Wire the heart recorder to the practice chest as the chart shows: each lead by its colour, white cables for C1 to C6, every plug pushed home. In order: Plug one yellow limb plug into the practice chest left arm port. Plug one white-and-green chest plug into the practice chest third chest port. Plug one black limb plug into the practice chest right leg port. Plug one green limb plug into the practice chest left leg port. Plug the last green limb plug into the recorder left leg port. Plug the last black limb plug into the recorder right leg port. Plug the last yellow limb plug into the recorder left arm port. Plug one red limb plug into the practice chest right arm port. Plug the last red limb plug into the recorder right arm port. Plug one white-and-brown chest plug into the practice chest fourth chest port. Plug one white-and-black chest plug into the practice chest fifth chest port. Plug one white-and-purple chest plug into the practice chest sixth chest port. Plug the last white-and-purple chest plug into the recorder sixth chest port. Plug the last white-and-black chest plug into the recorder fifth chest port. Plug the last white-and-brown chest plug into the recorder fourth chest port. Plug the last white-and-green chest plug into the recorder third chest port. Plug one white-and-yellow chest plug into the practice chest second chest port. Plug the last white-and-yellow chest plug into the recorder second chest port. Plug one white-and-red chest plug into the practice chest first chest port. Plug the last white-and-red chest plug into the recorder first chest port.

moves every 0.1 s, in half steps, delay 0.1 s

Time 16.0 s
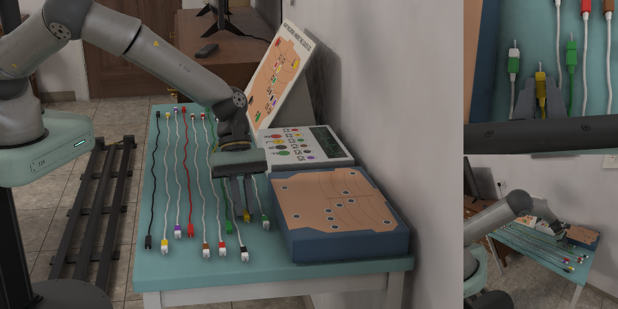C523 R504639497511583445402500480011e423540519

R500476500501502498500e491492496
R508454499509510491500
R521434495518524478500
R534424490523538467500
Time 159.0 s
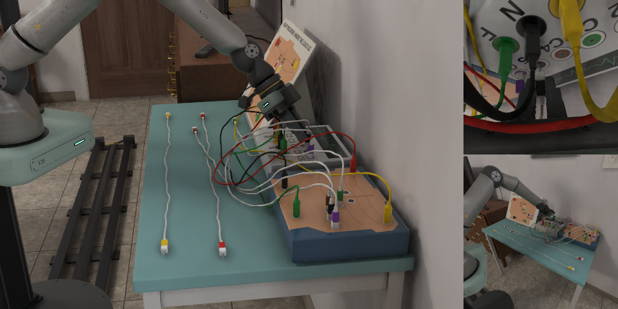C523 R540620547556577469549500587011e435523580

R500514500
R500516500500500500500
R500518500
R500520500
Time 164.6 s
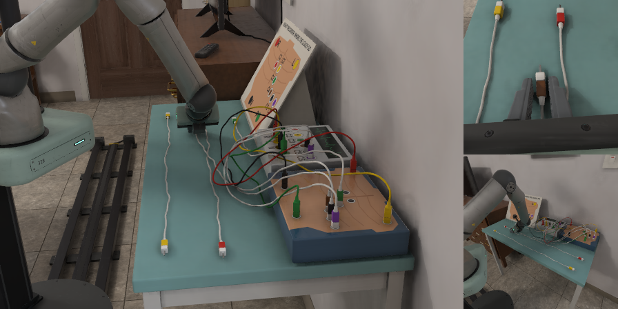C523 R470639623486564576598500518019e434526555

hold
R500500500498502499481
hold
R500500500500500500500
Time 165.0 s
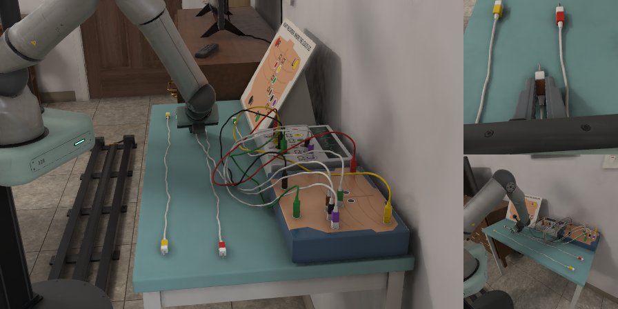C523 R470639623487564576598500517011e434526555

hold
R500490500
R500474500
R509448491495496497500
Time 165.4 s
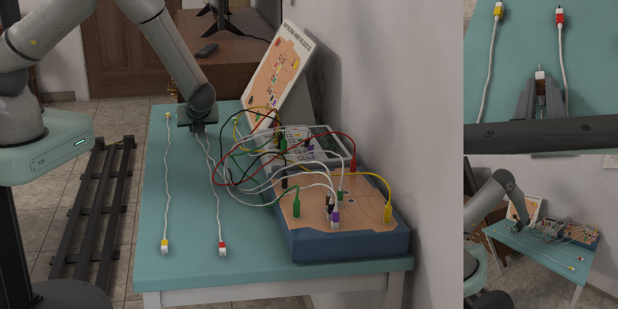C523 R470637623487564576598500517011e433524556

R524420476485492490500
R537402465477488484500
R543396459472484480500
R552404451469482478500
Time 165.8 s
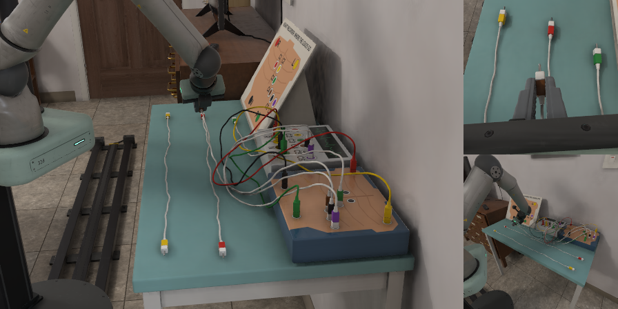C523 R479613614489578561595491529011e420509564

R564416437464480475500
R576436426461478472500
R585458418459476468500
R590476414455476466500
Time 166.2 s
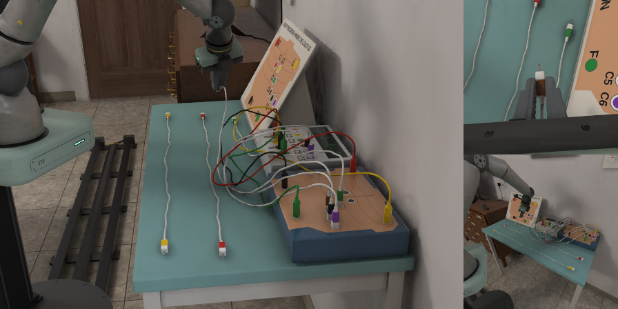C523 R494601600499593538587482546011e415505570

R590482414454476465500
R589484416454476465500
R588486413451474465500
R585488413451474465500
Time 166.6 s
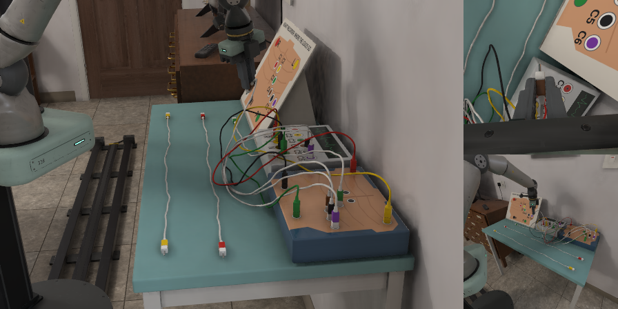C523 R516597579523597502569483570011e418507574

R584488415454474465500
R583492417454474465500
R582498418455476466500
R569520433462480471500
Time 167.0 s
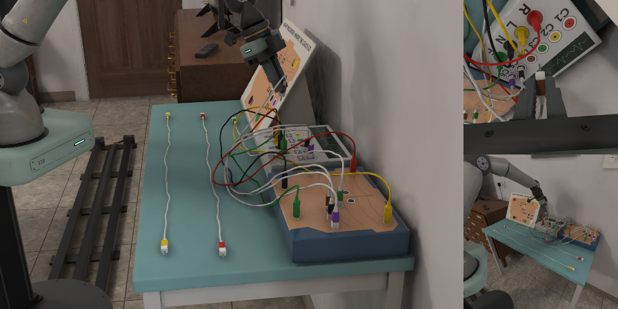C523 R532595563546587480553492584011e422509577

R547552455473486479500
R524574476484490488500
R510580490490494493500
R503572500
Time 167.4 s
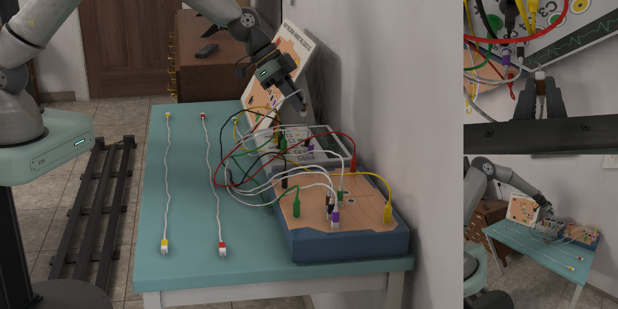C523 R539610556557577472546499589011e429516582

R500556503498498499500
R498536499498498499500
R498518499
hold
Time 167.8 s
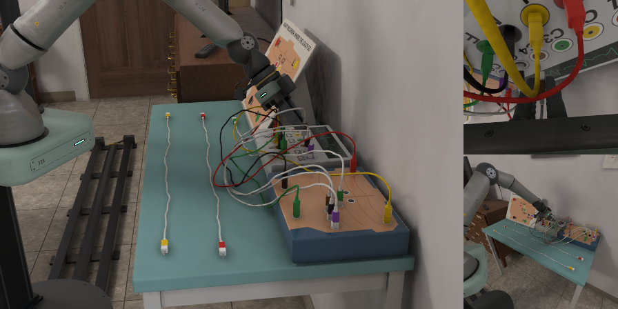C523 R539616556558576472545499589011e432520585

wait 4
R500502500
R500506500
R500510500
R500512500
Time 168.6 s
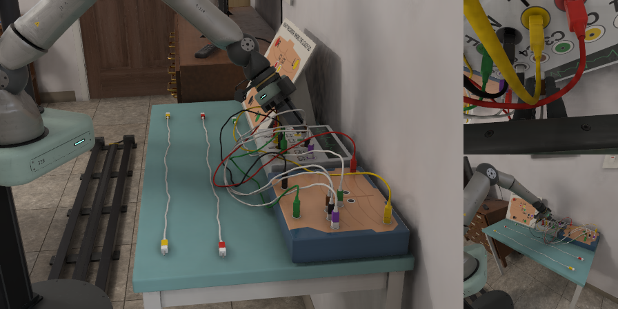C523 R539617556558576472545499589011e432520586

R502512501
R502512501
R500510500
R500510500
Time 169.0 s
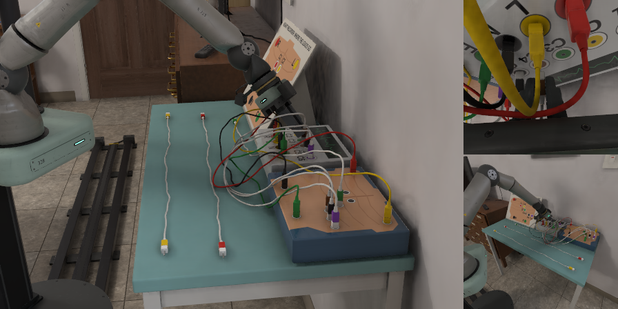C523 R539619556558576472545499589011e433522586

R500514500
R500516500
R500518500
R500518500
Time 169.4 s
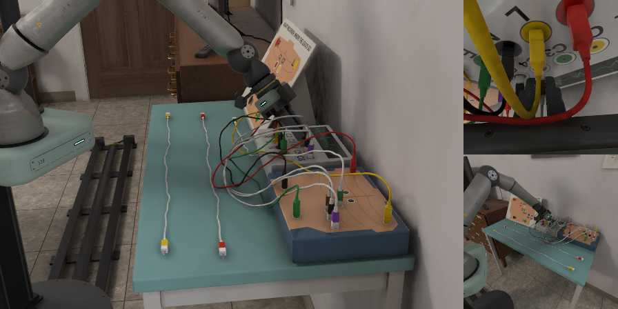C523 R539621556558576471545499589011e434523587

R500522500
R500526500
R500530500
R500502500500500500500
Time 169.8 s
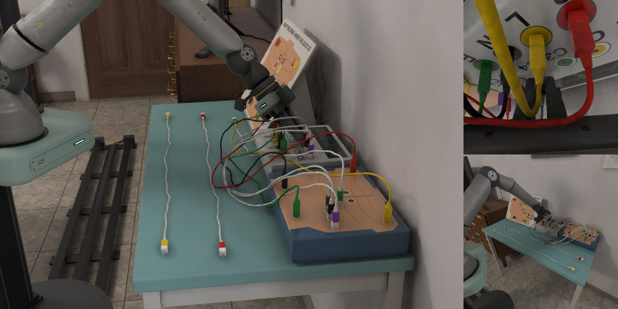C523 R539622556559576471545499589011e435524588

R500502500500500503500
hold
hold
hold
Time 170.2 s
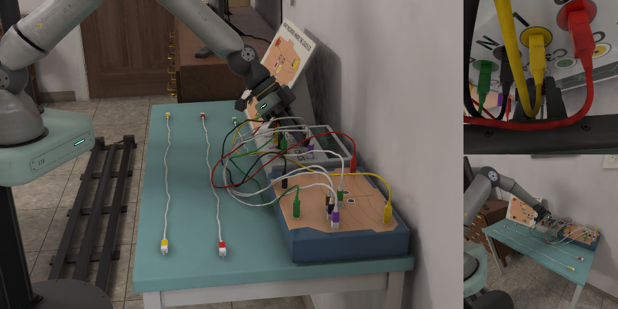C523 R539622556558576471545500589011e434523588

hold
R500502500500500500510
R500502500500500500504
hold
R493490503
